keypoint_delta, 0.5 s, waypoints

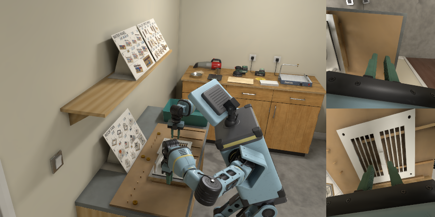R 104 1025 1745, 0 100 -2, 97 0 -24, 32. L 48 959 1178, -1 100 -1, -41 -1 -91, 17. Base. Camera 1141, 1 42 91, 100 -2 0

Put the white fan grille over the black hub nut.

R502573493499500502499501502
